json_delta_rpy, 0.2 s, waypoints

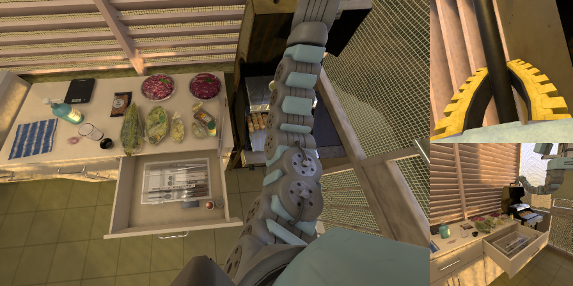R 441 -833 1349, 19 -91 -37, -33 30 -90, 13. Base. Camera 257 -42 1618, 24 -27 -93, -75 -67 0

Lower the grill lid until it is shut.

{"arm": {"position": {"x": -22.8, "y": 20.9, "z": 1.5}, "rotation": {"roll": -4.3, "pitch": -3.9, "yaw": -1.4}, "grip": 0.01}, "base": {"forward": -0.2, "left": -0.2, "turn_left": 0.0}}
